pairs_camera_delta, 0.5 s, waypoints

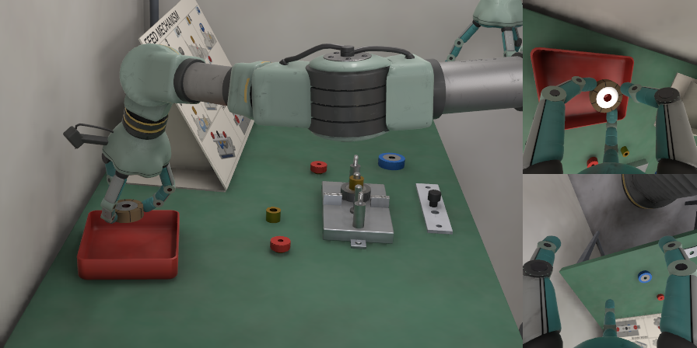R 443 -200 1614, -3 92 39, -77 22 -59, 142, tips 0 -82 147, 71 41 147, -71 41 147. L -201 43 1239, -27 73 63, -59 -64 49, 44, tips 0 26 144, 29 -13 146, -29 -13 146. Base. Camera 605, 3 -92 -39

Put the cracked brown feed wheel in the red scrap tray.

R: position x=+0 y=+0 z=+0 rotation rx=+0.0 ry=+0.0 rz=+0.1 | L: position x=+0 y=+31 z=+12 grip=-15 thumb thumb_x=+0 thumb_y=+0 thumb_z=+0 index index_x=-11 index_y=+2 index_z=-4 middle middle_x=+11 middle_y=+2 middle_z=-4 | base forward=+0 left=+0 turn_left=+0.0
